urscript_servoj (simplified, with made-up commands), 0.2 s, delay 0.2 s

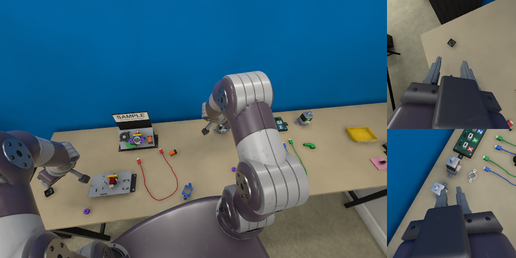R joints 9 1 55 93 -77 35 125, 428 -372 158, 22 -60 -77, -92 -39 4, 25. L joints 10 3 51 96 -78 34 102, 423 373 154, 21 59 -78, 71 -64 -29, 49. Torso joints 782. Base. Camera 11 -26 770, 57 -22 -79, -37 -93 0
right: servoj([0.1591, 0.0119, 0.9567, 1.6313, -1.3431, 0.6053, 2.1798])
right: rq_move(188)
left: servoj([0.1663, 0.0463, 0.8983, 1.6826, -1.3551, 0.5890, 1.7845])
left: rq_move(123)
set_torso([0.782])
set_base([0.000, 0.000, 0.0000])

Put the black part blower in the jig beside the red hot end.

right: servoj([0.1593, 0.0132, 0.9563, 1.6304, -1.3427, 0.6049, 2.1790])
left: servoj([0.1658, 0.0474, 0.8979, 1.6818, -1.3545, 0.5896, 1.7842])
set_base([-0.028, -0.120, 0.0016])
